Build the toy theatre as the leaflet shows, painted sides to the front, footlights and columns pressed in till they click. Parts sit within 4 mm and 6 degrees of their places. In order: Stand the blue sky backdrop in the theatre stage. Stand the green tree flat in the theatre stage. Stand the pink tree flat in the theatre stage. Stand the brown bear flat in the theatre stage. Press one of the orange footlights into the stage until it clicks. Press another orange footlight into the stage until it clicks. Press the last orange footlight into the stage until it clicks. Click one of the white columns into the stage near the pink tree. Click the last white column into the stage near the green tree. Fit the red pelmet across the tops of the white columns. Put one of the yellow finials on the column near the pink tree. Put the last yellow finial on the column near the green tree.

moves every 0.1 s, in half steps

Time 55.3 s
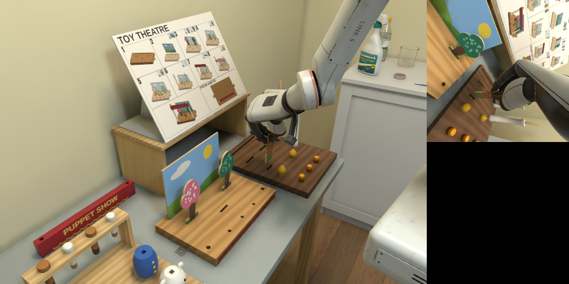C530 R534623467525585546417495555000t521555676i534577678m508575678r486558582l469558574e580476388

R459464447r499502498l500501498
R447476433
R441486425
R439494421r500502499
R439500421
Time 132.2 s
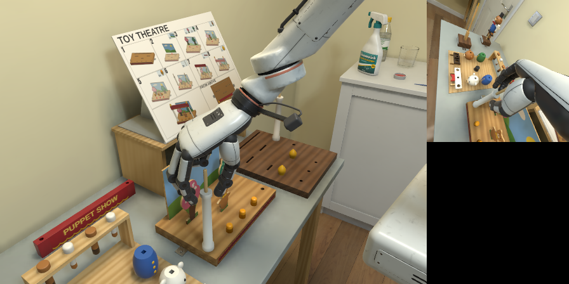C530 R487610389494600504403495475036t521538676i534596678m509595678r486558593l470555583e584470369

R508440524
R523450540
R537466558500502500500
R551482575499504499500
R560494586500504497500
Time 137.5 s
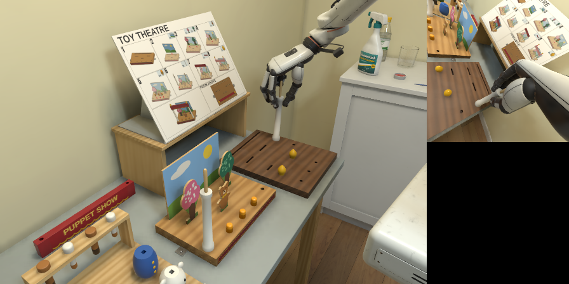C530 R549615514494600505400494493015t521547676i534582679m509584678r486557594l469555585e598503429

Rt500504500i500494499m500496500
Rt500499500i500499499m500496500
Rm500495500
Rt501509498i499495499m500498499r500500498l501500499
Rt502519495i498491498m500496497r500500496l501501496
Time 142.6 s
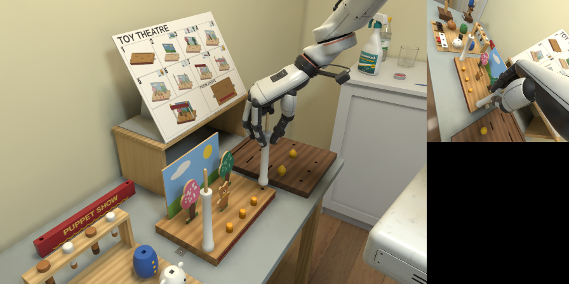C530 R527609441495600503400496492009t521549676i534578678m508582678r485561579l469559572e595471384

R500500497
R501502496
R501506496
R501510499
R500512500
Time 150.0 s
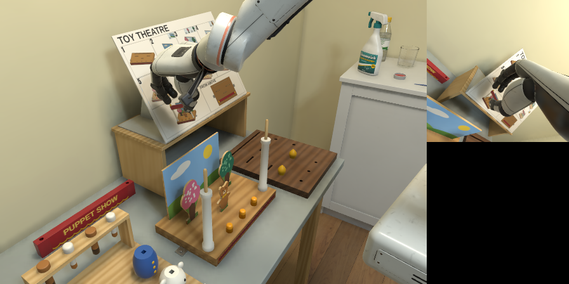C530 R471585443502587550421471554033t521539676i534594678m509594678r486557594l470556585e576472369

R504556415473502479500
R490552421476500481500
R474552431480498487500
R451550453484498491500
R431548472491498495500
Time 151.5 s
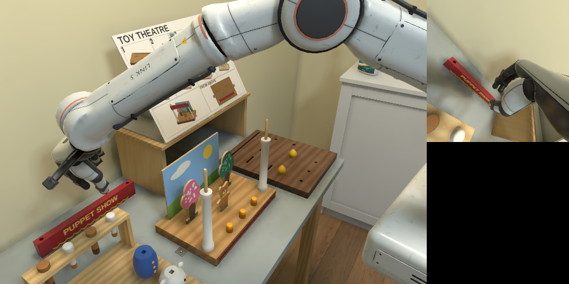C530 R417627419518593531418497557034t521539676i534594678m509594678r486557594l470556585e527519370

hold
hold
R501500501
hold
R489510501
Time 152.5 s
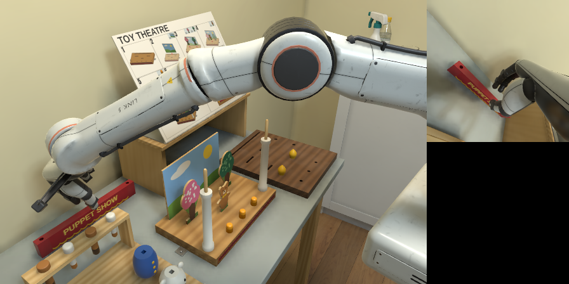C530 R409640419517593531418496557034t521539676i534594678m509594678r486557594l470556585e522536370

R503540503
R501528501
R501516501499500501500
R501508501
hold
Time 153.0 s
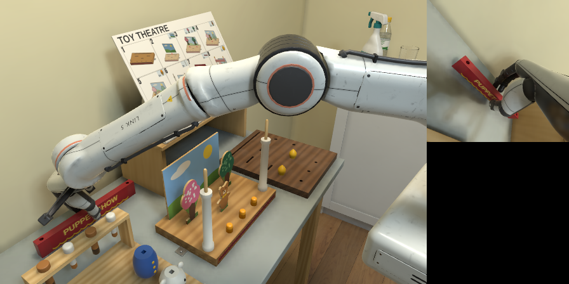C530 R409647419516594531418495557034t521539676i534594678m509594678r486557594l470556585e521541371

R503500500
hold
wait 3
R506496500
hold
R503496500
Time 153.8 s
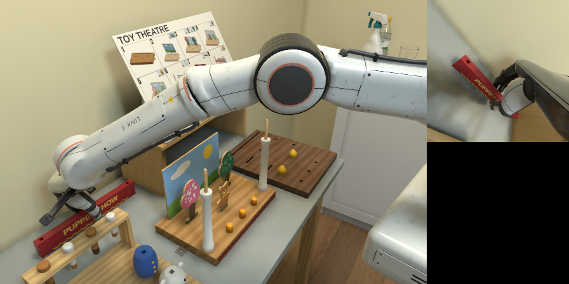C530 R409648419516594531418495557034t521539676i534594678m509594678r486557594l470556585e521541371

hold
hold
R503498500t500502500i500497500m500498500
R501500501t500503500i499498500m500499500r500500499l501500499
Rt501511497i499494498m500495498r500500497l501500497
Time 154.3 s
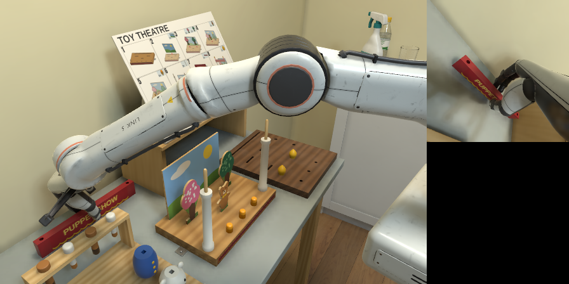C530 R409648419516594531418495557030t521541676i533592678m509593678r486557594l470556585e521541371

R501500501t500499500i500499500m500499500r500500499l501500500
Rt500506499i500496499m500496499r500500499l500500499
R503498500t499496502i500501501m500500501r500500502l500500501
Rt500501501i500497501m500497501l500500501
Rt500501501m500497501r500500501
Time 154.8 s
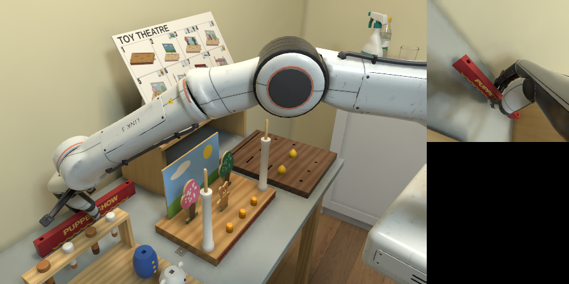C530 R409648419516594531418495557023t521544677i533589678m509589678r486557594l470556584e521542371

Rt500504500i500495500m500496500
Rt500505500i500493500m500495500
Rt500504500m500495500
Rt500499500i500499499m500495500
Rt501511497i499494498m500496498r500500498l500500499
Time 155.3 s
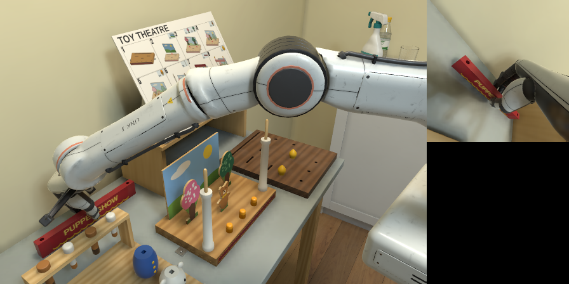C530 R409648419516594531418495557017t521545677i534584678m509584678r486557594l470556585e521542371

Rt502523493i498489496m499492496r500500496l501500496
Rt503532488i497485495m499489494r500500496
R501494499m499488494r500500496l501501496
R501488499t503530489i497483494m499486494r500500496l501501496
R500474494r500500496
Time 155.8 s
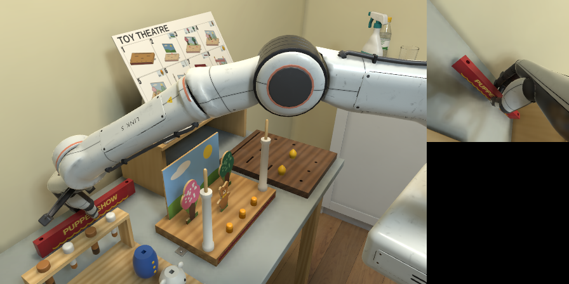C530 R408648419516594531418495557014t521549676i533584678m509584678r486557588l470557579e521541371

R497458489r500501496l500501497
R499442486r500501496l500501497
R505426486500502500500
R512414489r500501496l500501497
R521406492
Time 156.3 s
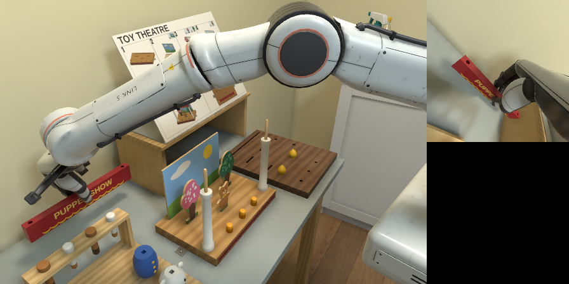C530 R409629416515594531418494557013t521549676i534583678m509584678r486558582l469558574e523529369

R528404496
R533400500r499502498l500501498
R534400501
R534400501
R540402501
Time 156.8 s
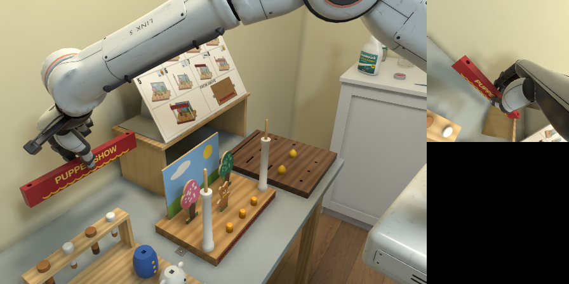C530 R417603415515594531418494557013t521549676i534583678m509584678r486560579l469560572e533508368

R545408501500500497500
R548414500
R548424500
R543444501
R531462501
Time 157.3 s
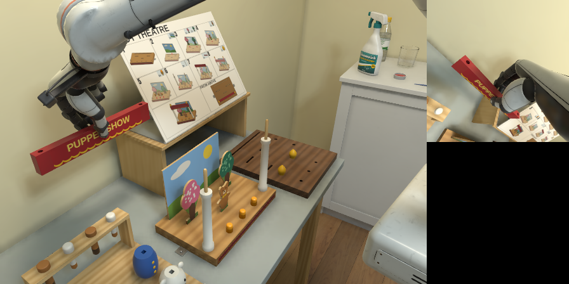C530 R428584415515594531418494557013t521548676i534583678m509584678r486560579l469559572e545492366

R517480502
hold
hold
hold
hold
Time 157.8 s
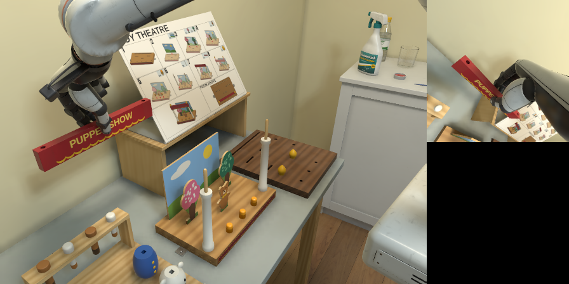C530 R429583415516594531418495557013t521549676i534583678m509584678r486560579l469559572e547490366

R514496499
R530496500
R554494500
R575494500
R594494501
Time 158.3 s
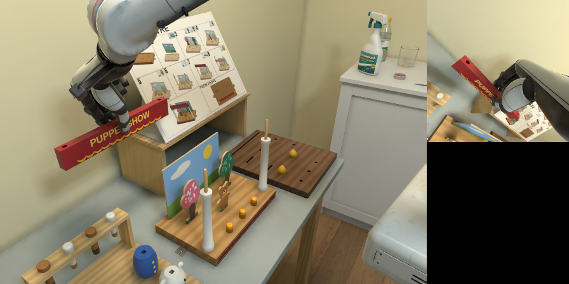C530 R442583415515594531418494557013t521549676i534583678m509584678r486560579l469559572e555483366

R605496500
R609496499
R610498500
R608498500
R610498500
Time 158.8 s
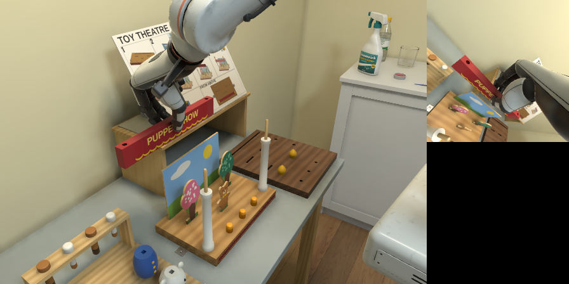C530 R468582415514594531418494557013t521549676i534583678m509584678r486560579l469559572e578471363

R610496500
R610498500
R608500500
R603500499499502499500
R586502500
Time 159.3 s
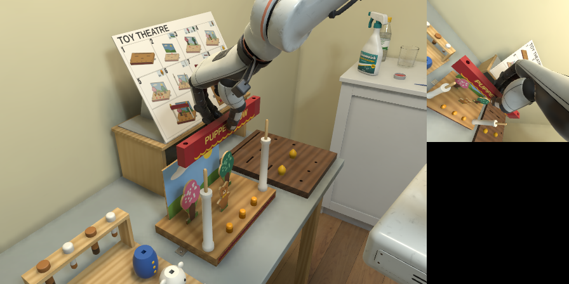C530 R500582414514594531418493557013t521548676i534583678m509584678r486560579l469559572e603466359

R562506500
R534508501498500496500
R516506501
R506502503
hold
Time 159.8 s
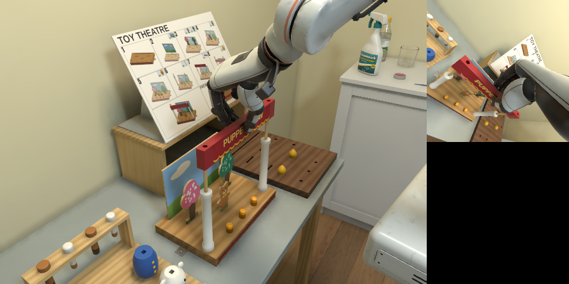C530 R507584414515594530418495557013t521549676i534583678m509584678r486560579l469559572e610466357

hold
hold
R501498499
hold
R500498500
R499500501501502501500
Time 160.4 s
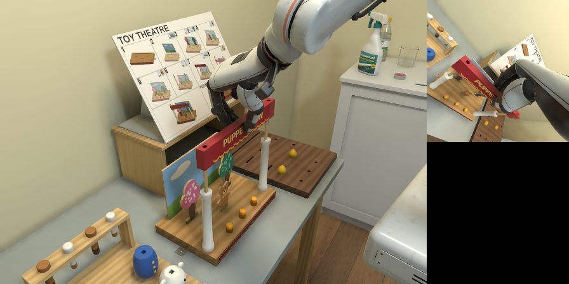C530 R506584414515594530418495557013t521549676i534583678m509584678r486560579l469559572e610466357

hold
R500500500
R500502500
R501506501
R501508501500500503500
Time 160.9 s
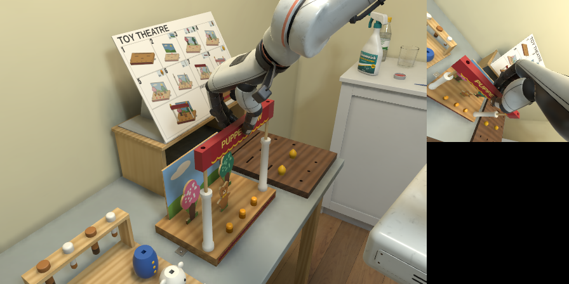C530 R506585414515594531419494558013t521549676i534583678m509584678r486560579l469559572e608466358

R501508501
R503508500
R503506500
R503504500
R500502500t505530489m499485493r500502500
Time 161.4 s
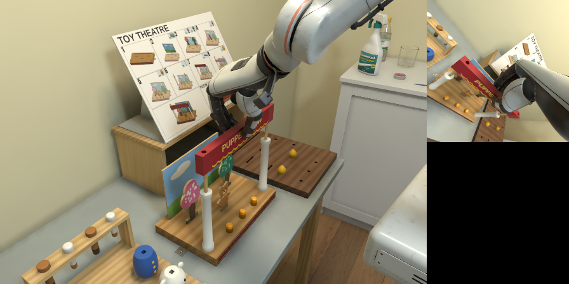C530 R506587414514594531419493558013t521549676i534583678m509584678r486560579l469559572e607466358

R500500500
hold
hold
R501508501
R503520500
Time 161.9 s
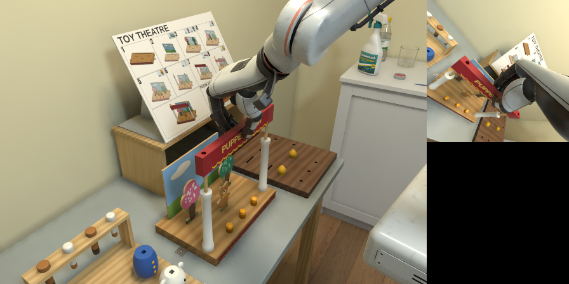C530 R506588414514594531419493558013t521548676i534583678m508584678r486561579l469559572e606466358

R503534500
R503542500
R503544500
R503536500
R503522500
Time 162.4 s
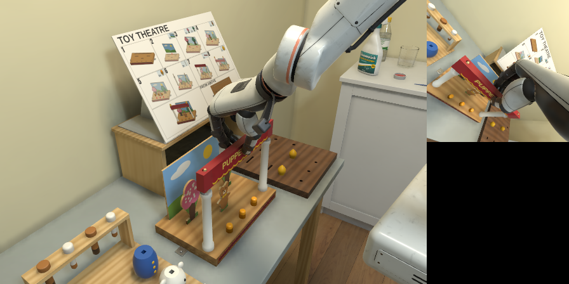C530 R506598414514594531419494558013t521548676i534583678m508584678r486561580l469559572e598466360

R503510500t503523493i498487496m500489495
R503502500t501508498i499496499m500496498
Rt500499500i500501500m500501500
Rt500499500
Rt500499500i500502500m500502500
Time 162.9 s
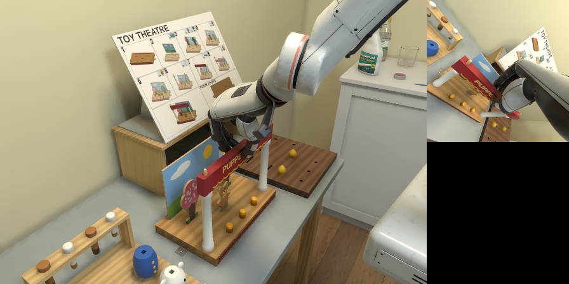C530 R506600414514594531419493558017t521547677i534585679m509585678r486561580l469559572e597466361

Rt500498500i500502500m500502500
Rt500495499i500507499m500506499r500499502l500499502
Rt500492499i500508499m500507499r500500505
Rt501495500i500506500m500505500r500497508l501497507
Ri500502500r500498504l501498504
R503498500r500496506l501498508
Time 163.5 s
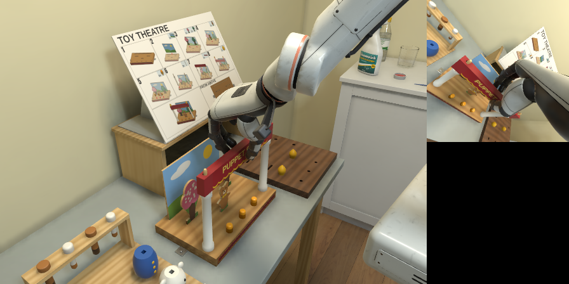C530 R506600414514594531419493558033t521539676i534594678m509593678r486559587l469557578e597466361

R503490500t500501500r500498507
R501480501l501499506
R499464504r500500503
R499450510503500500500t500498500i500502500m500502500r500500501
R500444527508502500500
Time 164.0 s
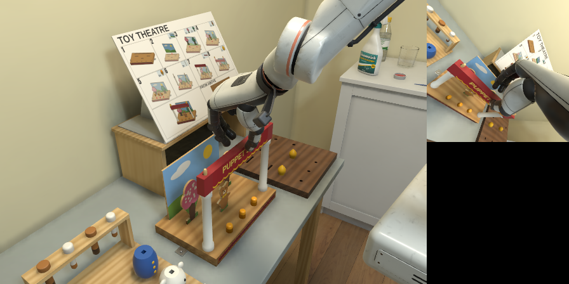C530 R506595415514594531419493558032t521540676i534593678m509593678r486557593l470555584e603466359

R499446545513502501500
R498458568517502502500
R494466587523502505500
R493474594526500504500
R492472598529498504500
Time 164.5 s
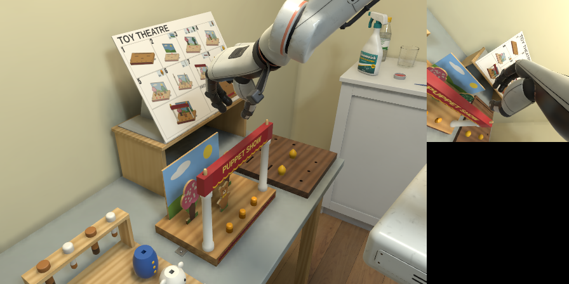C530 R505582435513587547420481557036t521538677i534595678m509595678r486557594l470555584e602466360

R491472597529494507500
R488472597530492508500
R486474593530488508500
R483476590527484509500
R484484580523480507500
